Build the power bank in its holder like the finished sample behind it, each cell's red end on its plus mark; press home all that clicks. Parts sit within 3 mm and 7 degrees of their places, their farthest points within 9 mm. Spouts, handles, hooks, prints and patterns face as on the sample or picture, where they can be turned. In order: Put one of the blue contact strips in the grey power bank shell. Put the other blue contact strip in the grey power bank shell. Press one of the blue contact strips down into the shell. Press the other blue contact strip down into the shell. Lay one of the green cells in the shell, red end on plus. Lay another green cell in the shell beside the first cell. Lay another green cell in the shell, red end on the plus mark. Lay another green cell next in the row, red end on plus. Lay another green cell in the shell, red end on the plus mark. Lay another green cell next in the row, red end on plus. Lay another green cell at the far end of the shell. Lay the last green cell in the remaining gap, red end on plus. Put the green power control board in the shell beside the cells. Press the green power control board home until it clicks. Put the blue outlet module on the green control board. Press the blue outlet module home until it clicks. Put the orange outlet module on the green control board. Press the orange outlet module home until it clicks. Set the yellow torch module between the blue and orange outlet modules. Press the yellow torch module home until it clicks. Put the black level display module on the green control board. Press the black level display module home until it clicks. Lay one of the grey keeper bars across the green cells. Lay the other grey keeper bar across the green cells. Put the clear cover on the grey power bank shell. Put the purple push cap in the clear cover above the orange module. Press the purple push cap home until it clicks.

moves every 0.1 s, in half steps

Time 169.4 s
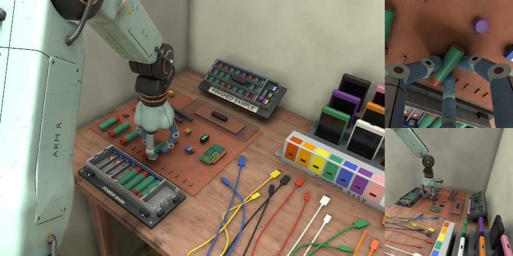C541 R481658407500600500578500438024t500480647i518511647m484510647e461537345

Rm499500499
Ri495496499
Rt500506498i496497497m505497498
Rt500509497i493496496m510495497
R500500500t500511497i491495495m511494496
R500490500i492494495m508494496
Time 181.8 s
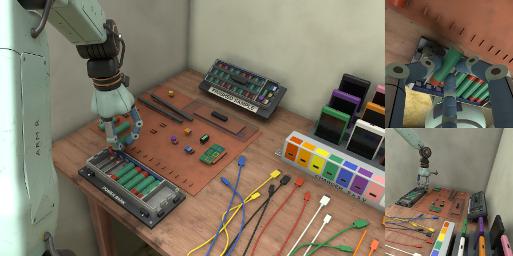C541 R461647402511599492577486438018t500480647i514509646m488509646e451532338

R487504431489500488500
R491502450489500491500t500511496i494494497m507492496
R493500470
R497500486497500498500
R500500496
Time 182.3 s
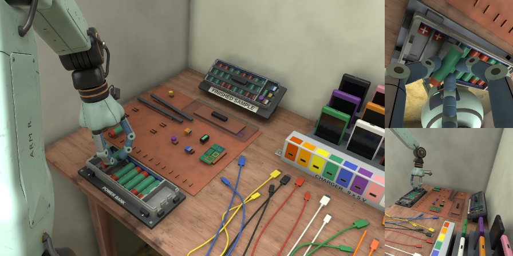C541 R459648389518597485576476439018t500480647i514510646m487509647e449529333

R500500500
hold
hold
R500510500
R499520502497498501500
R499526502
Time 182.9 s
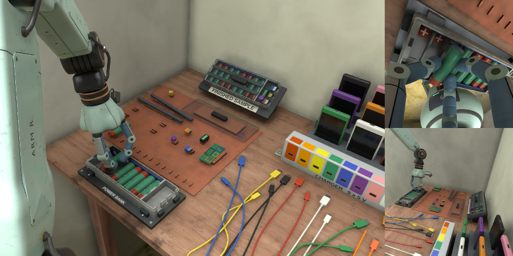C541 R459651389518597484576476440018t500480647i514510646m487509647e449530335

R500524500
R501514498
Rt500512495i495493497m506492495
hold
R499500502
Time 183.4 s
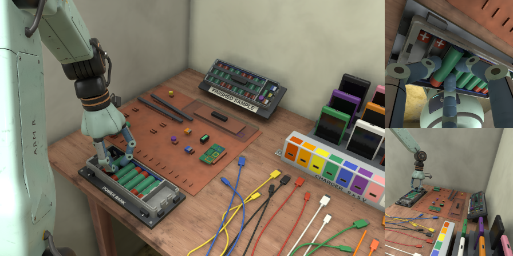C541 R459653389518597484577476440018t500481647i514510646m488509646e449531338

Rt500509496i496495498m504494497
Rt500503499i499498499m502498499
Rt500499500i501500500m499500500
Rt500497500i503501500m497501500
Rt500495500i505502500m496502500
